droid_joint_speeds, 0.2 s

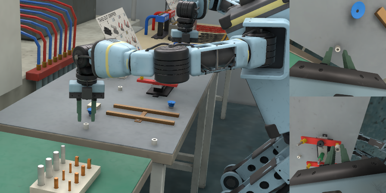R joints 136 49 -100 130 -80 85 -30, 383 -184 133, -1 1 -100, -94 -35 0, 17. L joints 115 53 -92 78 88 -84 -41, 582 401 39, 0 1 -100, -91 -41 0, 32. Torso joints 369. Base. Camera 68 1643 581, 24 -92 -32, -96 -27 6

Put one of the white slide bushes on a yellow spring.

[0.00, 0.00, 0.00, 0.00, 0.00, 0.00, 0.00, 0.92, -0.01, 0.00, 0.00, -0.02, 0.00, 0.01, -0.01, 0.71, 0.000, 0.000, 0.000, 0.00]
